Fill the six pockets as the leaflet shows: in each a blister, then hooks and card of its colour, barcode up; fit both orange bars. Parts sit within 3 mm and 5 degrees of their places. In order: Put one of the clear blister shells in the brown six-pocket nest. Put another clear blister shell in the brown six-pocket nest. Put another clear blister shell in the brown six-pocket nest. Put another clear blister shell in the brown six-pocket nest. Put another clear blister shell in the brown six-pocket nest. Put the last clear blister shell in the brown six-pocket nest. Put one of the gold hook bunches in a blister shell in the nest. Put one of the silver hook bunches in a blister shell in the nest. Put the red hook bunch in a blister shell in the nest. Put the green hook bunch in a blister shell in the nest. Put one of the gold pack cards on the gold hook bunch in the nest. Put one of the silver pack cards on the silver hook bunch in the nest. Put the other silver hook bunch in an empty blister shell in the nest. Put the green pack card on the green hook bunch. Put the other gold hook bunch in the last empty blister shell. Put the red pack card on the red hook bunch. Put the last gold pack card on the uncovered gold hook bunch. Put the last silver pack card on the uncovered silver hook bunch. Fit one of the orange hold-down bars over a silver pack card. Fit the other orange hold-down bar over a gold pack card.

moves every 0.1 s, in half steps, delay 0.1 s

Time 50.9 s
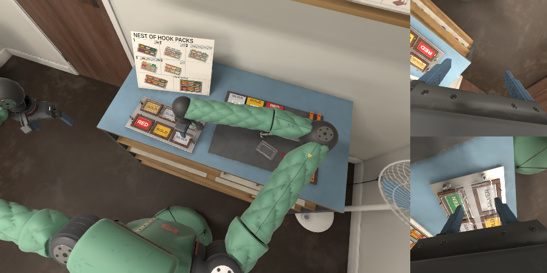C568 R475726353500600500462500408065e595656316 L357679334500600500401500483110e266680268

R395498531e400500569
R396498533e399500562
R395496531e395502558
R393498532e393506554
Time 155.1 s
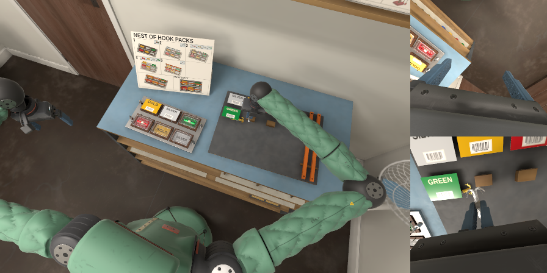C568 R555726368501600501595499470010e636671271 L357678334500600500401500483110e266680268

R401498474501560502500e469490554
R400498475501560502500e467486555
R402498476498560501500e465488558
R401498474498560501500e459484561
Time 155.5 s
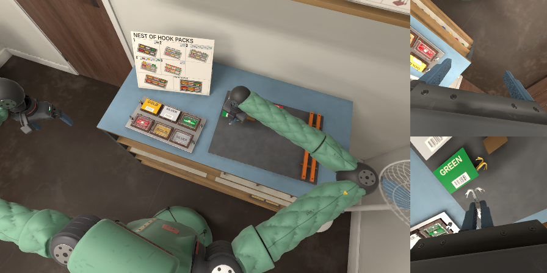C568 R536726363501600501577500436010e632668279 L357679334500600500401500483110e266680268

R401498474501560502500e457482560
R401498474501560502500e451484563
R400496475500562500500e447484567
R400498475500560500500e442480567
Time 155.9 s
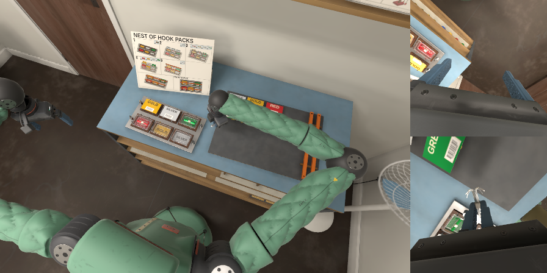C568 R514726358501600500541500409010e623664290 L357678334500600500401500483110e266680268

R402498476501558502500e439480565
R403498473501560502500e435478562
R401502474501560502500e430482565
R402506476498560501500e425484565
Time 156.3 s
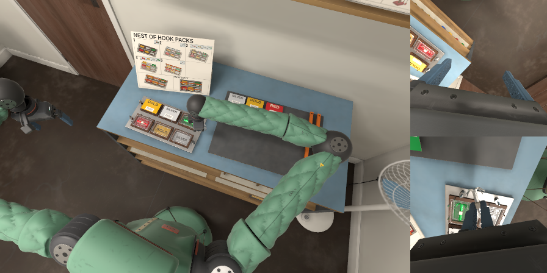C568 R493726353501600500498500400010e610658303 L357679334500600500401500483110e266680268

R408514477498552501500e428490561
R418524479501544502500
R445526485501526502500
R475524490
